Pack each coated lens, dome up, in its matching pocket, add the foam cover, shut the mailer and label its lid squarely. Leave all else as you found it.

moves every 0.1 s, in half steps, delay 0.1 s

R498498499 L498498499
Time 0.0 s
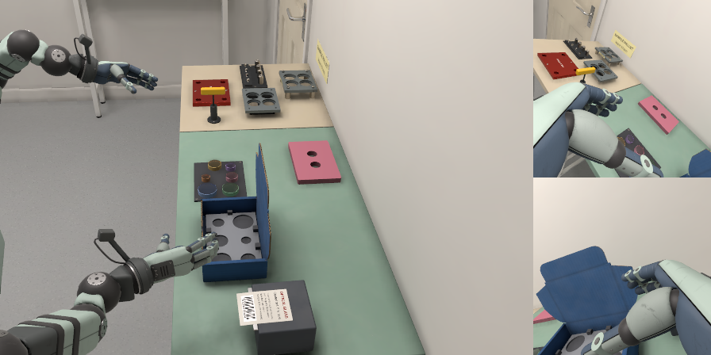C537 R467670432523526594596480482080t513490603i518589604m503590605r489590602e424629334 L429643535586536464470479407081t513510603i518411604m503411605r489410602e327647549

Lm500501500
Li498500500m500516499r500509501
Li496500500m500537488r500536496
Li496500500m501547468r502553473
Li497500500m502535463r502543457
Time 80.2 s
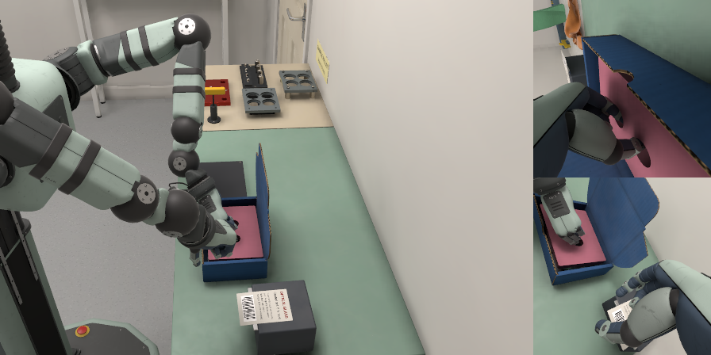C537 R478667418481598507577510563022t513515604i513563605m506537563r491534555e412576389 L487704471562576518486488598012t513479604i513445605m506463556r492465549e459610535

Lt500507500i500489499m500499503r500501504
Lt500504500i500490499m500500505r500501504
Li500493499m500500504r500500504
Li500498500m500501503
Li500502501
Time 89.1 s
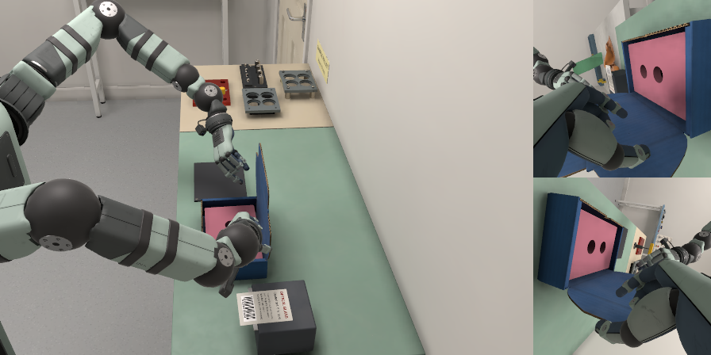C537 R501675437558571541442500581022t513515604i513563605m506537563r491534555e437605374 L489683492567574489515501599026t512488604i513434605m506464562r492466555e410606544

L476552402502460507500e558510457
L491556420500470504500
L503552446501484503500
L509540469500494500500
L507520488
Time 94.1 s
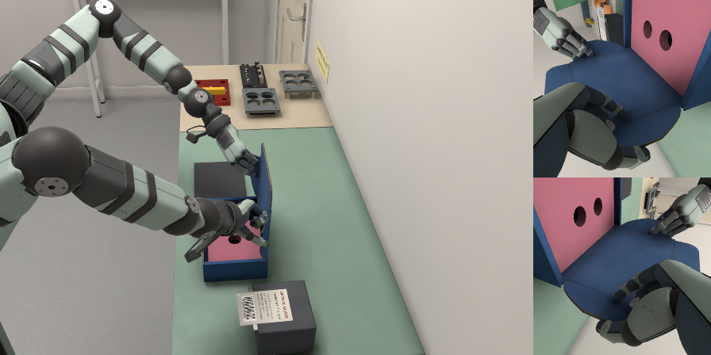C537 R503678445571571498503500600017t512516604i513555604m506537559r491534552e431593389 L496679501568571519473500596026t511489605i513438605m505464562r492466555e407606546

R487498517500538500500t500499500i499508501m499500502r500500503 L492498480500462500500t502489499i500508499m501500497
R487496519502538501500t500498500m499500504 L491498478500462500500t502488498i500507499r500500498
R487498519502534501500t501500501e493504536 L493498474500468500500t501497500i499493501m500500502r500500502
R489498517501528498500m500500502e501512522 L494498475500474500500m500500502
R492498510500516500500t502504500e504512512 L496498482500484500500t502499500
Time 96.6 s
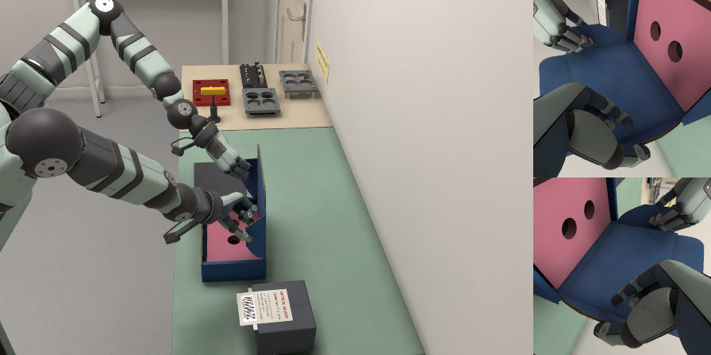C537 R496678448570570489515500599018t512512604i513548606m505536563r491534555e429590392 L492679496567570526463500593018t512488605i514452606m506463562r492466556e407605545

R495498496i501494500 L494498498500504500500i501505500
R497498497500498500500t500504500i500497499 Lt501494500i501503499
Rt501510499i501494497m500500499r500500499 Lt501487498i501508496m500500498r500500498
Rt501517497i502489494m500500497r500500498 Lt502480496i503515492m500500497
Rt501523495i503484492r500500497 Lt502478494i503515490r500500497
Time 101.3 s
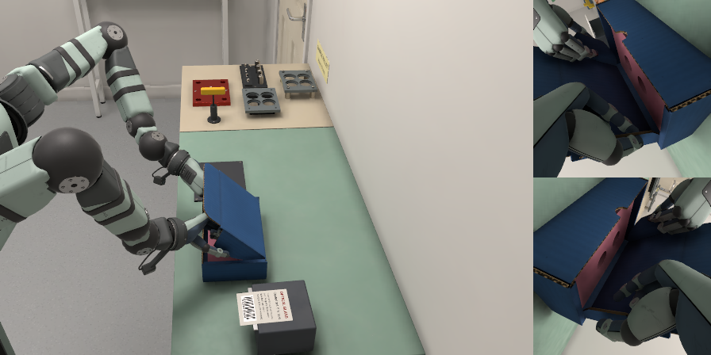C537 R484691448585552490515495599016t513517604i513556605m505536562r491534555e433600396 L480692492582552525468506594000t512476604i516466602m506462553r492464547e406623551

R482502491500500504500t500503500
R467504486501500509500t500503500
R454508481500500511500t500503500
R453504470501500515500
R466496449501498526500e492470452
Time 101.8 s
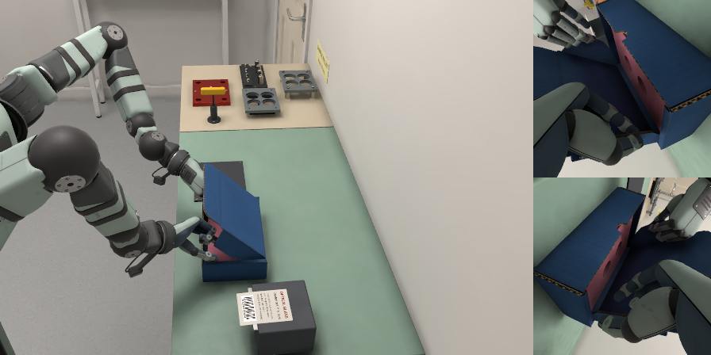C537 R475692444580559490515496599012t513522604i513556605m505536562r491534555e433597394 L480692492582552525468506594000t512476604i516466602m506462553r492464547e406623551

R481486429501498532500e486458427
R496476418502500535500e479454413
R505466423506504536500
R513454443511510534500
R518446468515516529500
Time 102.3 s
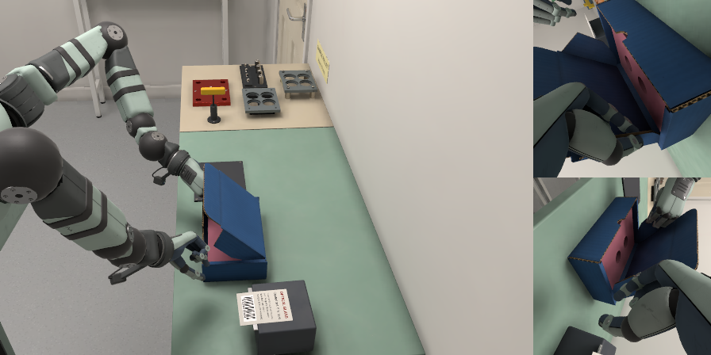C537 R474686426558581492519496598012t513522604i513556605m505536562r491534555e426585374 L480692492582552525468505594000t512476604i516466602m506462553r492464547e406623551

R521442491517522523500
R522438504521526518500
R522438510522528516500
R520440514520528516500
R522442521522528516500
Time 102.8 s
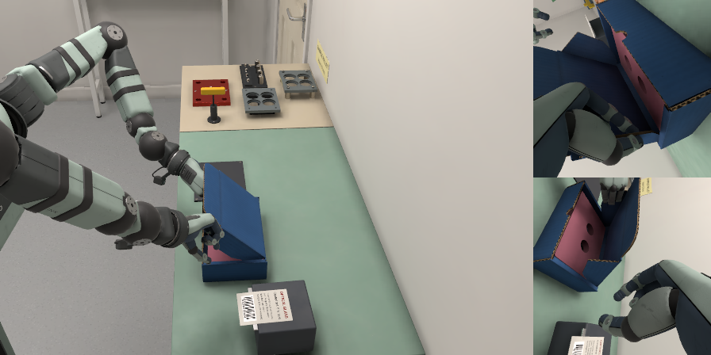C537 R480669428539592497545484588012t513522604i513556605m505536562r491534555e418578371 L480692492582552525468506594000t512476604i516466602m506462553r492464547e406623551

R521448531522526516500
R519456546522528516500
R516468561520526514500
R514480584519526513500
R511492598519524513500
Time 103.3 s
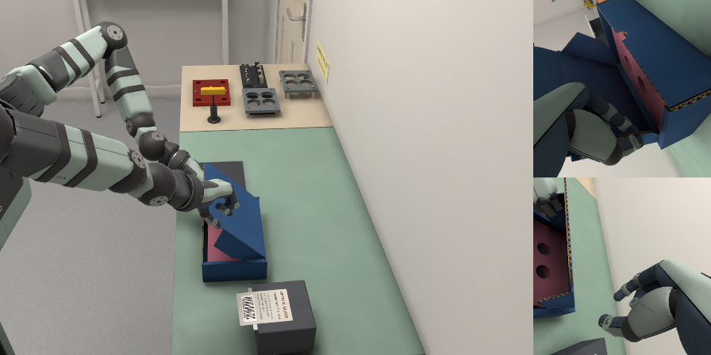C537 R484660442527596506565477572012t513522604i513556605m505536562r491534555e418576379 L480692492582552525468506594000t512476604i516466602m506462553r492464547e406623551

R508500605517522513500
R506504605517522513500
R506504600515520512500 Lt506482494
R504502589514518509500
R502502565511514506500
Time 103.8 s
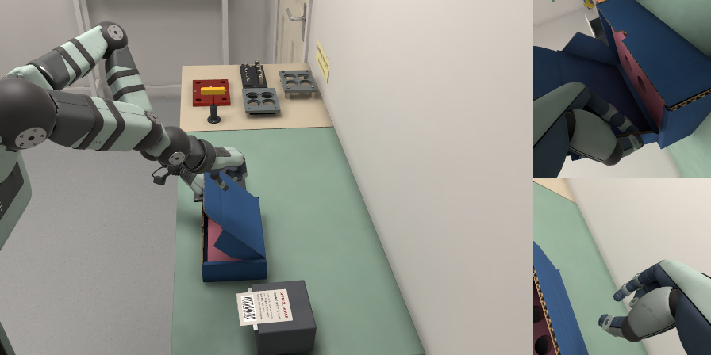C537 R486661470518597515581477555012t513522604i513556605m505536562r491534555e421583399 L480692492582552525468506594000t512476604i516466602m506462553r492464547e406622551

R501500537508508503500
R500498513
hold
R497500497500500500500
hold
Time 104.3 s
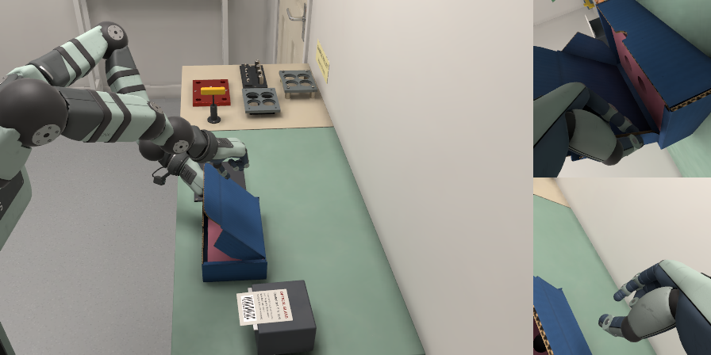C537 R486661475517597518583477551012t513522604i513556605m505536562r491534555e422585403 L480692492582552525468505594000t512476604i516466602m506462553r492464547e406622551

hold
Ri500501500
Rt500494502i500508502m500501505r500499503
Rt500483502i500519502m499508525r500499516
Rt500474500i503525500m498531539r499517540
Rt500475497i502522497m498550534r498546543
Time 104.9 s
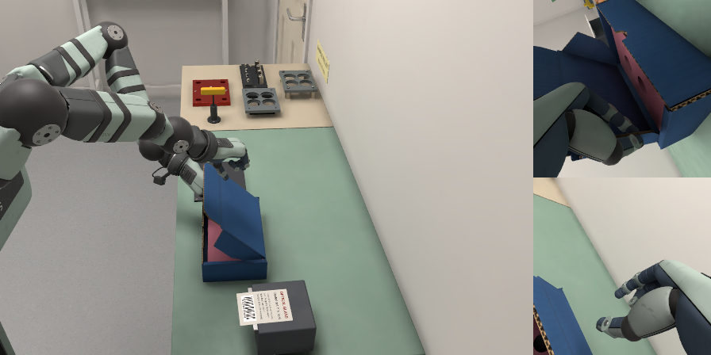C537 R486661475516597517583477551031t513511607i513570607m504539579r491532566e422586403 L480692492582552525468506594000t512476604i516466602m506462553r492464547e406622551

Rt500483497i502514497m499544517r499550529
Ri503507498m500522502r500536507
Rm500509499r500515499
Rr500510498
Lt504489497i502509495
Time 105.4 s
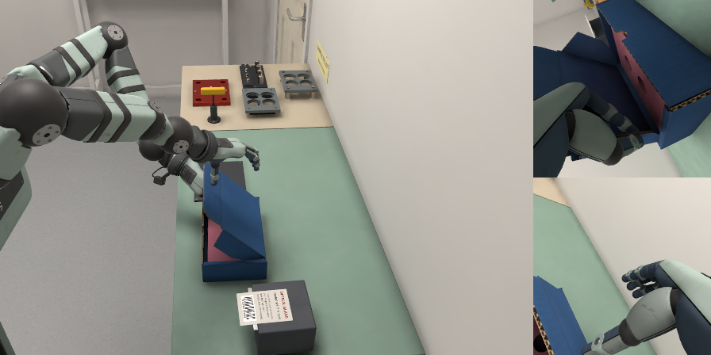C537 R486661475516597517583477551080t513490603i518589604m503588605r490585603e422585403 L480692492582552525468506594000t512476604i516466602m506462553r492464547e406622551

R495502496 Lt500498499i500502499
R492506497 Lt500501500i500499500
R488510498500502500500 L499500497
R486512497 Lt501500500i500499500
R489508496500502500500e510508497 Lt501500500i500499500
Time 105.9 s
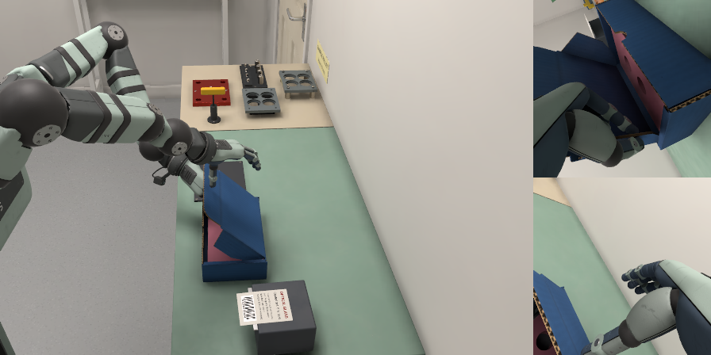C537 R485663475517597517583477550080t512490603i518589604m503589605r490590602e422586404 L480692492581553525468505595002t511478604i516465602m506462553r492464547e406622551

R491506497e514512492 Lt501503500i499495500
R492506497e514512492 Lt501507500i497483501m500501504r500501503
R494504498e510510495 L492498497t501509500i498478502m500500505r500502505
R494502498t501499500 L478500501499500504500t500509501i498478503m500501506r500502506
R492504497 L464504504499500508500t500505500m500501504r500501505
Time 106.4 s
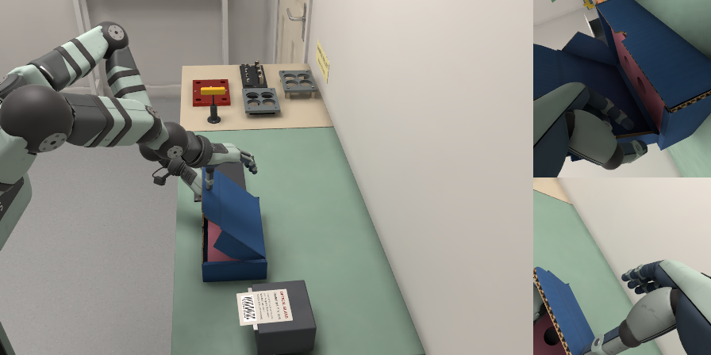C537 R484665475516597517584477550080t512490603i518589604m503589605r490590602e424587402 L479693492581553525468505595018t513486604i513447604m506463557r492465551e405623552

R490504498 L451504505498500512500t500501500m500501504
R490504498 L450500516498500518500t500499500r500500502e434506529
R492502497 L463492537496500522500t500498500i500499500m500500502e401522538
R492502497t501498499e503504499 L477484557495500526500t500497500i500499500e388546533
R488510498e503506503 L488480568495502532500
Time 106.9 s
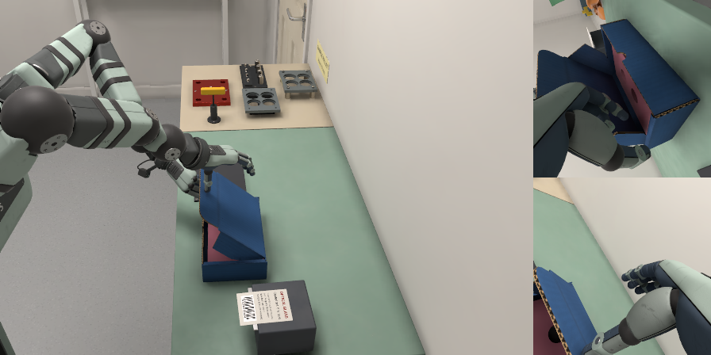C537 R482666475516597517584477550080t512491604i518589604m503589605r490590602e424587402 L469693498572565523467503594024t513487604i513437605m506464562r492466555e383628560

R480522497 L497480571493502536500
R476534495t502498499 L524482568494504538500e520464499
R472540494 L552486555494506538500
R470546493t502498500e515522506 L583490535495508537500
R473546492t502498500e522532499 L604492519495510530500
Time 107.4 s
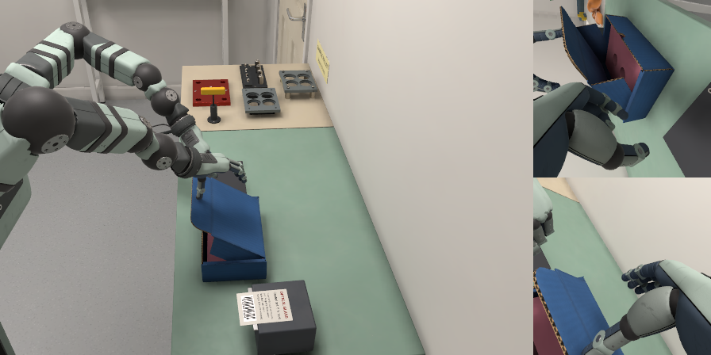C537 R477674475517597517584477550080t513490603i518589604m503589605r490590602e426590403 L475689515548586516470499595023t513486604i513437605m506464562r492466555e391617557

R474546495e521534501 L611496505493514530500
R478546496e522536504 L608498497493514530500
R479542499e523538500 L597502480494512528500
R484536498t500498499e519534501 L581508459495510526500
R488526498e512526502 L564514436495510524500
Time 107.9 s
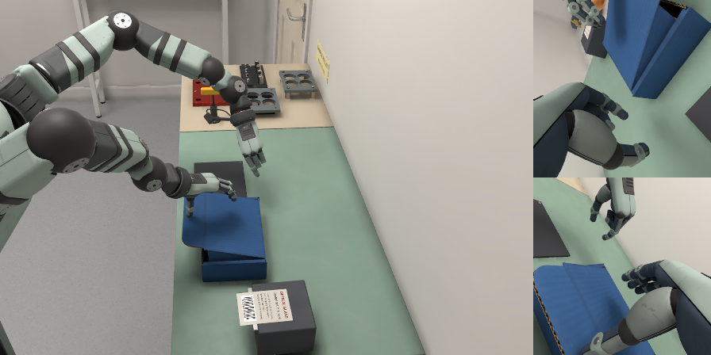C537 R471687474516597517584477550080t513489603i518589604m503589605r490590602e431598402 L504691513521598506482498598023t513486604i513437605m506464562r492466555e426615533

L542516415497508520500
R495502496t500499500 L521520401496506516500
L506520396497506514500
R496498499 L498522395498506512500
Rt499500500 L495522398498504510500
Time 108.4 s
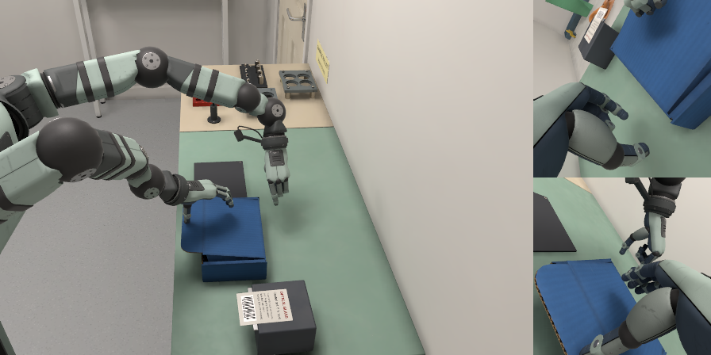C537 R471688474516597517584477550080t513488603i518589604m503589605r490590602e431599402 L510696490506600502489499599023t513486604i513437605m506464562r492466555e439624512

L495520411499502508500
Rt500501500 L496512437498502506500
L495506462499502504500
L495502483
hold
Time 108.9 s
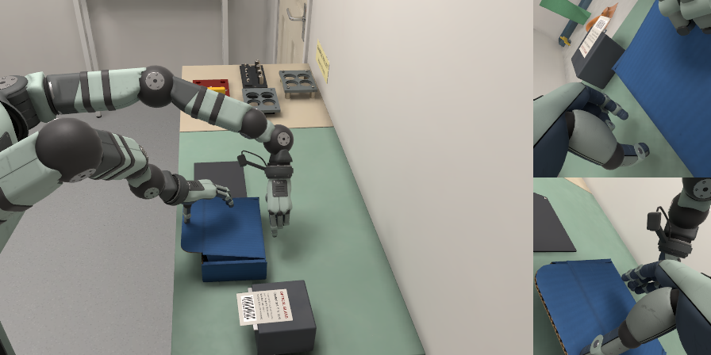C537 R471688474516597517584477550080t513488603i518589604m503589605r490590602e431599403 L510700472500600500491500600023t513486604i513437605m506464562r492466555e442628504

hold
Rt500501500
hold
Rt500502500
Rt500502501
Rt500503501
Rt500504501
hold
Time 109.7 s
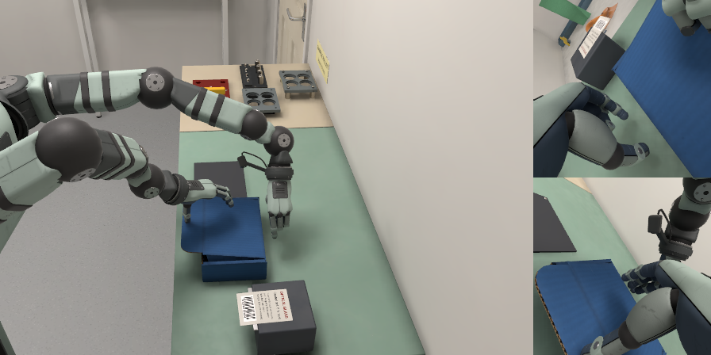C537 R471688474516597517584477550080t513491603i518589604m503589605r490590602e431599403 L510700472500600500491500600023t513486604i513437605m506464562r492466555e442628504

hold
hold
Rt500501500
hold
hold
hold
hold
hold
hold
hold
Rt501501500
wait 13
R496510499501500503500t500501500 L485502499
R496520499500500506500 L475506499
R496526499498500510500 L470506500500498500500
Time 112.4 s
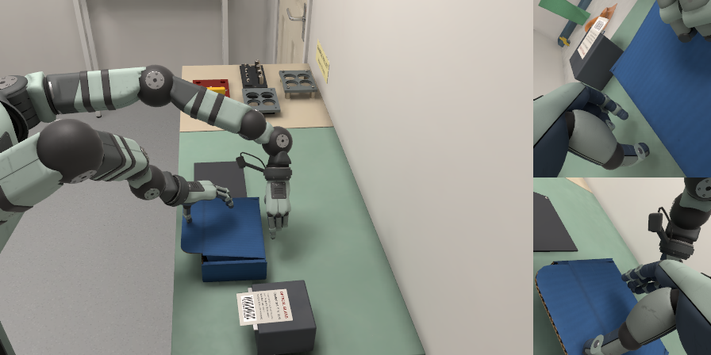C537 R471690474514597517584479550080t513495603i518589604m503589605r490590602e432601403 L508701472500600500491500600023t513486604i513437605m506464562r492466555e441626506

R496528500498498510500 L473504499
R496528499500498511500 L482502498
R496528499t500499500
R492528497500500494500e513532500
R484528496501500479500t501500500e515540501
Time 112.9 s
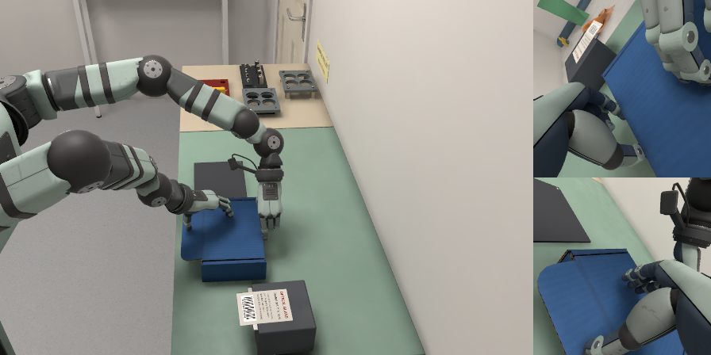C537 R470697474509598517585484551080t513493603i518589604m503589605r490590602e434606403 L504702472500600500490500600023t512486604i513437605m506464562r492466555e440624510

R481526495504500467500e517550500
R481528495503500463500e517558500
R482526496503500463500m501497501e515562501
R482522496504500467500e511556506
R489512496503500475500t499501501m501496502e506538502
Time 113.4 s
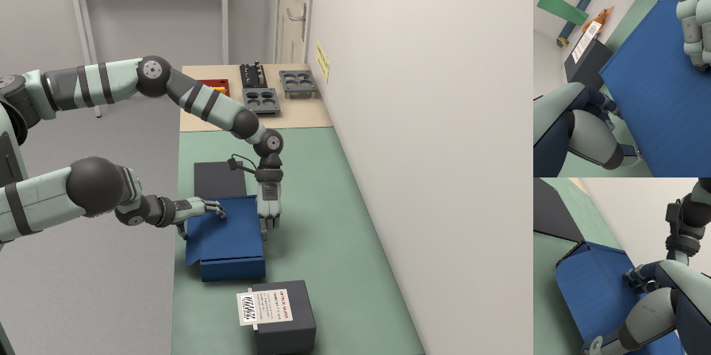C537 R467701474538591519576458549080t514495603i518590603m503592604r490590602e438619402 L504702472500600500490500600023t512486604i513436605m506464562r492466555e440625510

R497502497502500482500e504522501
R507492498500500487500i500498501m501495501
R513482499501500492500m500496501
R520476499500500494500t499501500m500500499
R520474499m499502499
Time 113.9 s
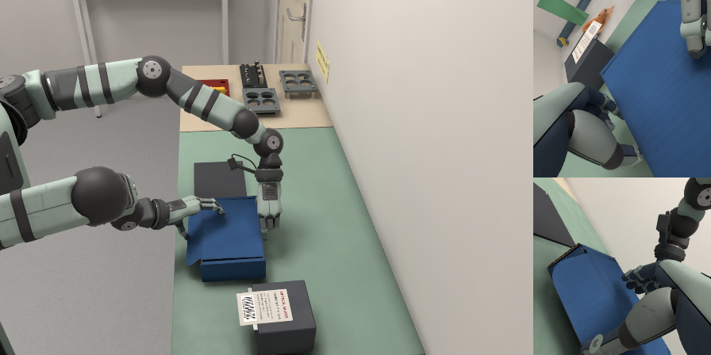C537 R468698474545587520572451549080t516490603i518589604m504587606r490590602e438619402 L505702473500600500490500600023t512485604i512436605m506464562r492466555e440625510

R520472499t496505501
R522470499502500494500i500501500
R526470499t491506501 Lt503499501
R529472498t490508501 Lt504500501
R530476498t489508501 Lt505500501
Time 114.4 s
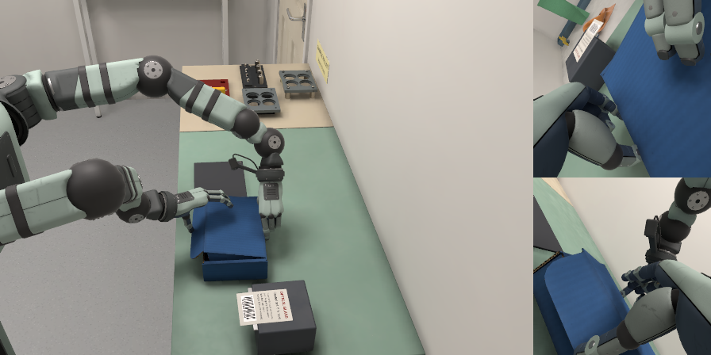C537 R473692475546586520572450549080t517488602i518589604m503589605r490590602e438615401 L505702473500600500490500599023t510485604i511436605m506464562r492466555e440624510

R528482500t490507501 Li502501500
R514482497501500498500t490507501 Lt506500500
R494480493t490508501
R473474492500500500500 Li502501501
R460464494499500502500
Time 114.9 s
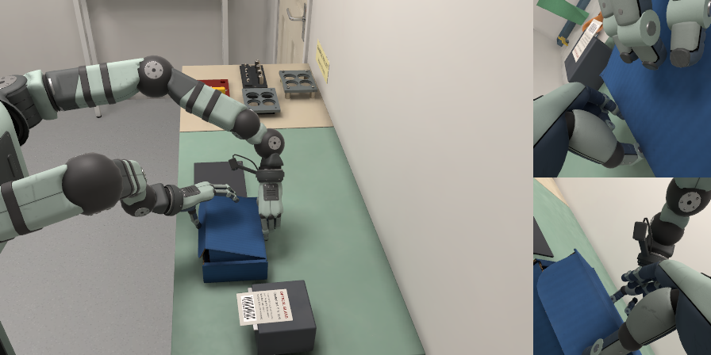C537 R473688475545587520572451549080t509490602i518589604m503589605r490590602e437612399 L505702473500600501490499600023t514485605i513436605m506464562r492466555e440624510

R463454495498500506500
R474444497500500506500t499504500 Li501501500
R494444498500500506500t504498500 Lt499500500
R513450500500500506500t506495500 Lt497500500i500501499
R525466501500500506500t505495501
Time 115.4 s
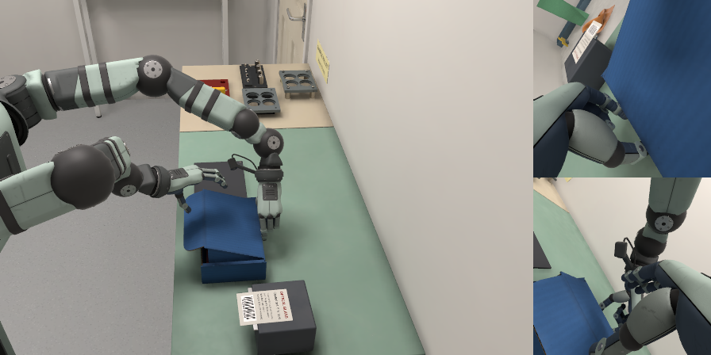C537 R470675474540590520575456549080t509493603i518589604m503589605r490590602e436605395 L504702473500600500490500600022t514485605i514437606m506464562r492466555e440624510

R525484501
R515494499t502499500 Li499499500
R505496498500500500500
hold
hold
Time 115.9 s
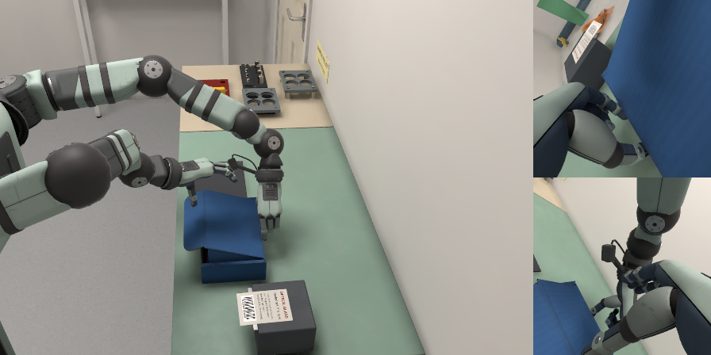C537 R474673475538590519576458549080t513490603i518589604m503589605r490590602e436604394 L504702473500600500490500600022t513485605i513437605m506464562r492466555e440624510

hold
hold
R494508498
R491516497500498500500
R487522495
R487522495
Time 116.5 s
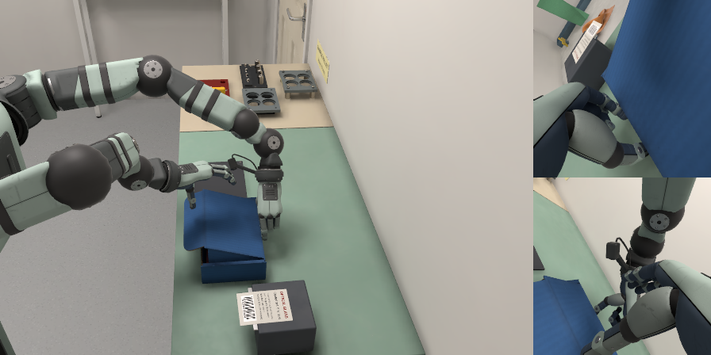C537 R473676474538590520575458550080t513490603i518589604m503589605r490590602e436605394 L504702473500600500490500600022t513485605i513437605m506464562r492466555e440624510

R487524495
R489522496500498500500
R489524496
R489522494
R495518496
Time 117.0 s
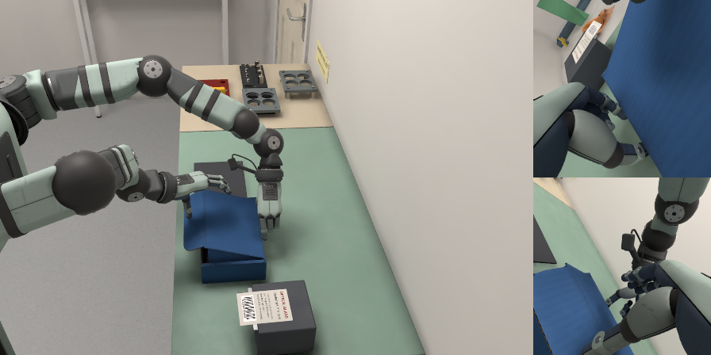C537 R470683474537591520575458551080t513490603i518589604m503589605r490590602e437609395 L504702473500600500490500600022t513485605i513437605m506464562r492466555e440624510

R505512498
R515510499501500498500
R520508499501500496500
R523504500500500494500
R523500500501500492500
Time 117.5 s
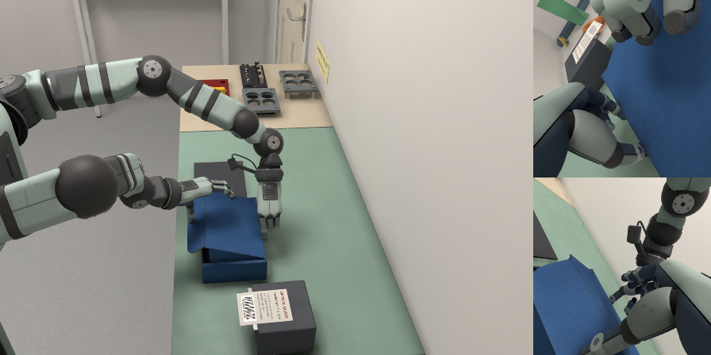C537 R474686474539590520574456551080t515485602i518589604m503589605r490590602e438610395 L504702473500600500490500600023t513485605i512437605m506464562r492466555e440624510

R523496502502500490500t497505502
R522494499501500492500t496508503
R515494499t495511504
Rt494513504 Lt501500500
R504496495501498496500t493515504
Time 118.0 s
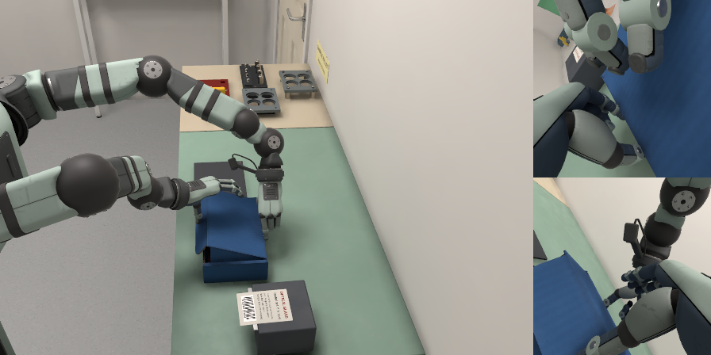C537 R478685475542588520573453551080t517482601i518589604m503589605r490590602e438610396 L505702473500600500490500599023t511485605i512436605m506464562r492466555e440624510

Rt493516504 Lt502500500
Rt492515504 Li502500501
Rt492515503
Rt492514503 Li502501500
Rt493514503
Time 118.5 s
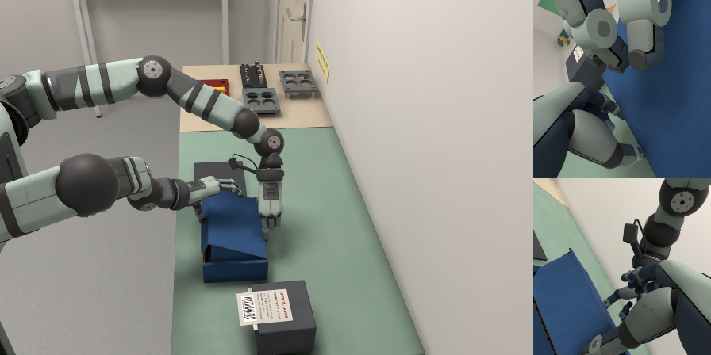C537 R478685475543588521572453551080t513489603i518589604m503589605r490590602e438610396 L505702473500600500490500599023t512485604i512435606m506464562r492466555e440624510

R503498497t493512502 Lt503500500
hold
Li502501500
Rt495509502
Rt496508501
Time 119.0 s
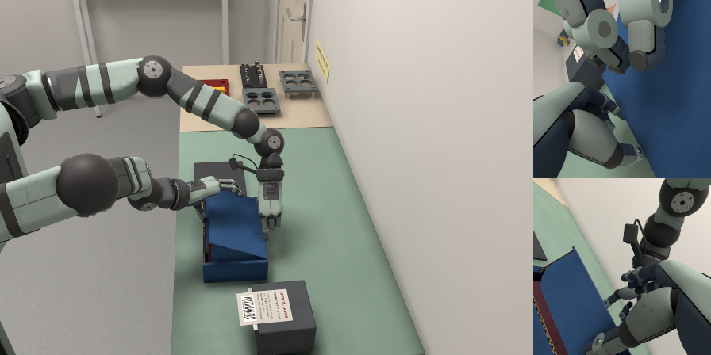C537 R478685475543588521572453551080t511492604i518589604m503589605r490590602e438610396 L505702473500600500490500599023t512485604i512436605m506464562r492466555e440624510

Rt496507501
R503502497499502497500 Li502502500
R505510498t496506501
R503516497t497506501
R501520496t497506501 Lt503500500
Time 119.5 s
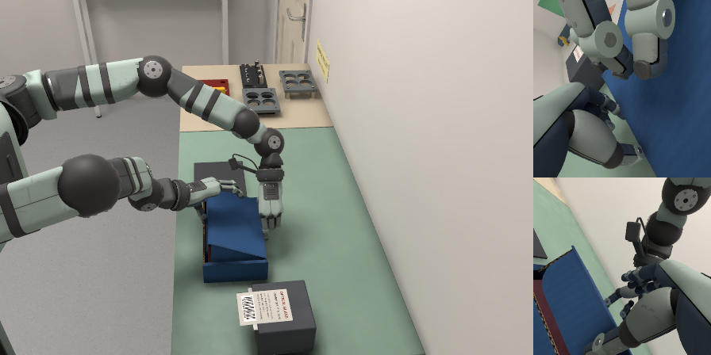C537 R478687475543588520572453551080t511491604i518589604m503589605r490590602e438611397 L505702473500600500490500599023t512485604i513436605m506464562r492466555e440624510

R498520495t497506501
R495520496t497506501
R489516496
R485508494
R475496493500500504500t498505501
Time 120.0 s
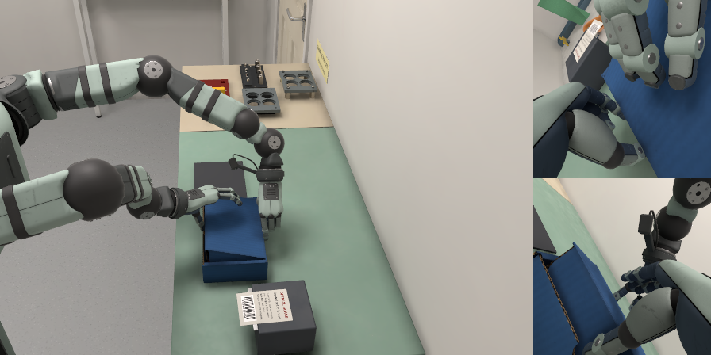C537 R476692474543588520572453551080t512493604i518589604m503589605r490590602e438614398 L505702473500600500490500599023t513485604i513437605m506464562r492466555e440624510

R465484491500500513500
R463482484498500523500 Lt500499500
R467490475497500531500t502496499e506492462 Lt498500500
R474496471497500531500t503494499e506496460 Li499500500
R479498475497500526500t502494499
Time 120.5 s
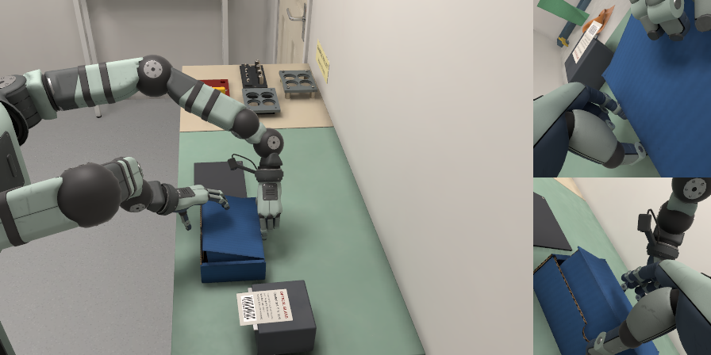C537 R468690470524595518581470551080t511493604i518589604m503589605r490590602e439612390 L504702473500600500490500600022t513485604i514437605m506464562r492466555e440624510

R487498484498500516500t501496499
Li499499500
R497498497499500502500
hold
hold
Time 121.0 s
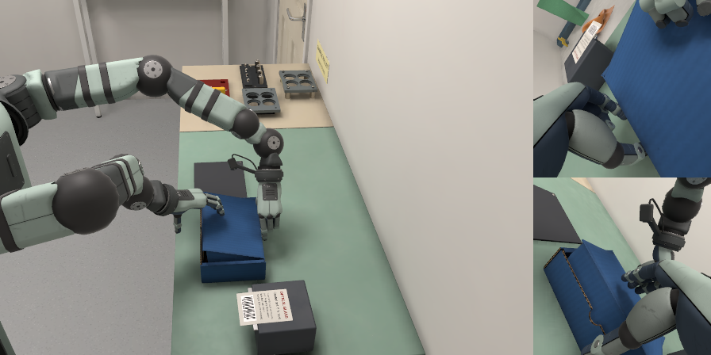C537 R466690468516597517583477551080t512489603i518589604m503589605r490590602e439611388 L504702473500600500490500600022t513485604i512437605m506464562r492466555e440624510

hold
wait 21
R490508498
R485516499
R484522498
R484526496
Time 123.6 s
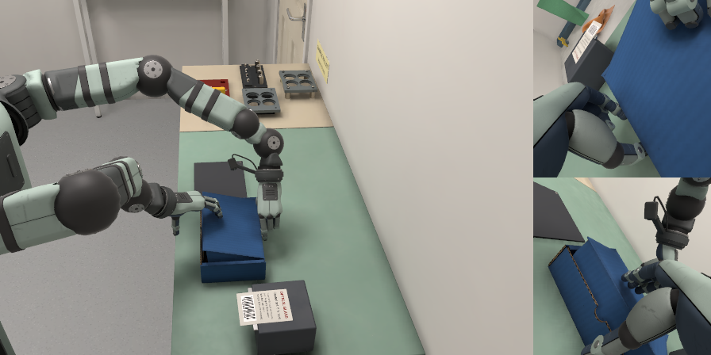C537 R464693468517597517583477551080t512489603i518589604m503590605r490590602e439612389 L504702473500600500490500600022t513485604i512437605m506464562r492466555e440624510

R487528495
R491530497
R492526497m501498501
R494520498i500499500
R496514499m501497501
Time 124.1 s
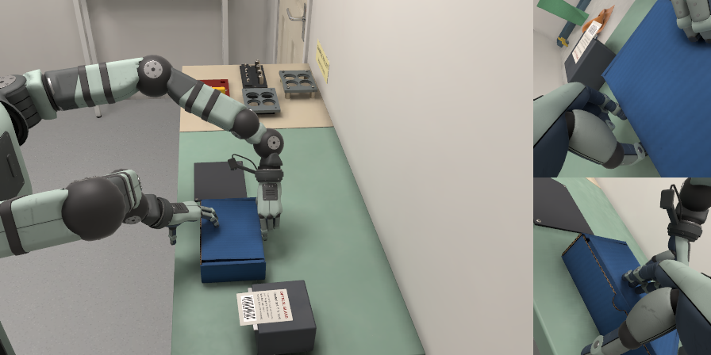C537 R463699467517597517583476551080t512489603i518589604m503592605r490590602e440616390 L504702473500600500490500600022t513485604i512437605m506464562r492466555e440624510

R496510499m501496501
Ri500502499
Ri500503499m501495501
R496494499i500504498
R496482499m501494501
R498470499i500502499
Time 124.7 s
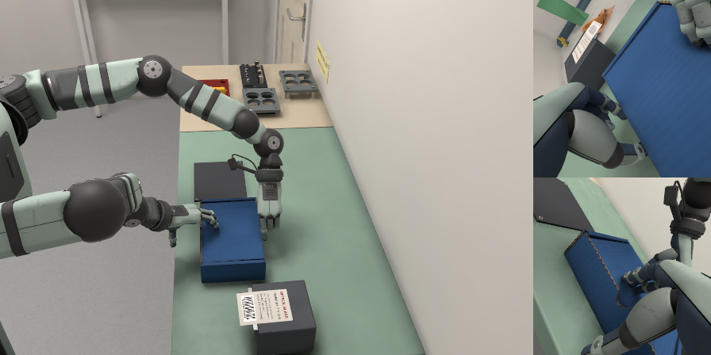C537 R463700467517597517583477551080t512489603i517588605m504589605r490590602e440616390 L504702473500600500490500600022t513485604i512437605m506464562r492466555e440624510

R498466499m499501500
R499474497
Rm499503499e501502492
Rm500502500
Rm500501500
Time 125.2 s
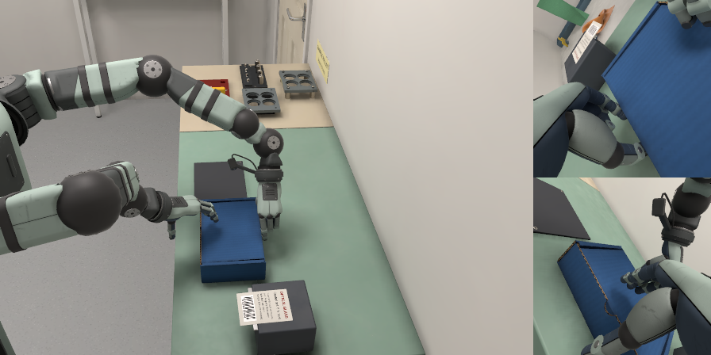C537 R463694467516597517583477551080t512489603i517586605m503589605r490590602e440614389 L504702473500600500490500600022t513485604i512437605m506464562r492466555e440624510

hold
hold
hold
hold
hold
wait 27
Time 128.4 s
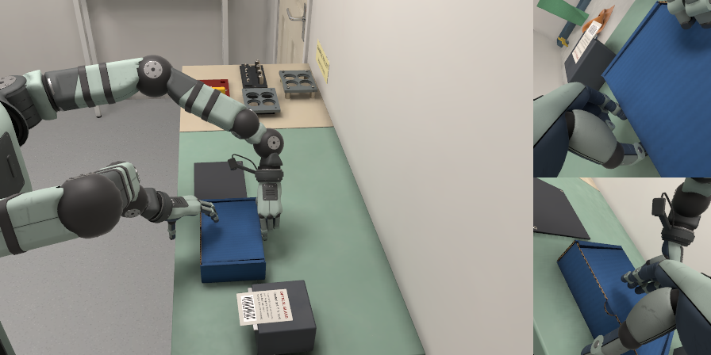C537 R463694467516597517583477551080t512489603i517588605m503590605r490590602e440614389 L504702473500600500490500600022t513485604i512437605m506464562r492466555e440624510

Ri501502499r500498500
Rm501500500r500479500
Ri502502499r500453487
Rm502500500r501450465
Rr502468455
Rr501491470
Rr501499487
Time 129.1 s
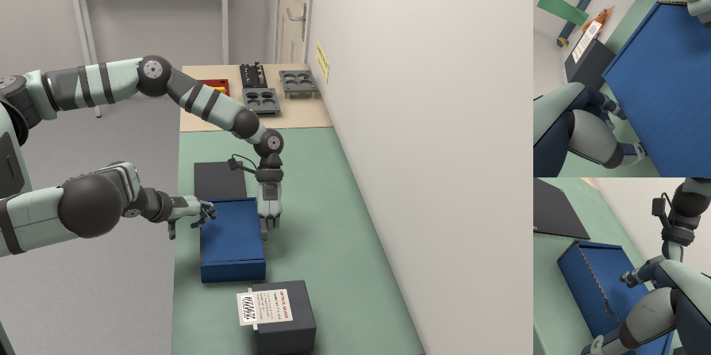C537 R463694467516597517583477551080t512489603i519586605m505590605r491534563e440614389 L504702473500600500490500600022t513485604i512437605m506464562r492466555e440624510

Rr500500495
hold
hold
hold
hold
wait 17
